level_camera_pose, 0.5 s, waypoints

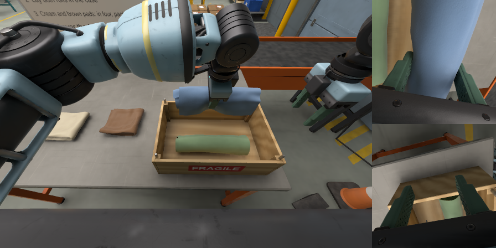R 342 290 260, 0 100 -1, -2 -1 -100, 60. L 83 289 330, 1 94 35, 0 -35 94, 56. Base. Head 0 53. Camera 479, 0 80 60, 100 0 0
R586572315500600499498499400060 L521572333501594535500465594056 B500500500 E500500

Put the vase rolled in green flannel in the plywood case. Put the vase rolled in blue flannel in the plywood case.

L521572333500594535501465594051 B500501500 E498500
